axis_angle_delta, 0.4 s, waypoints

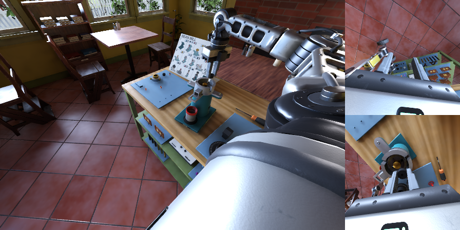R 383 -556 1038, 0 0 -100, -31 -95 0, 25. L 360 240 1003, -1 0 -100, 87 -50 -1, 52. Base. Head -42 47. Camera 100 -53 1339, 51 -46 -73, -67 -74 0

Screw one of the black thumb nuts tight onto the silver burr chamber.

right position: 0.0 0.0 0.0; rotation: 0.48 -0.73 -0.49 0.1; gripper: 1.5
left position: 0.0 0.0 0.0; rotation: 0.05 -0.98 0.21 0.1
base: -7.2 0.0 0.0
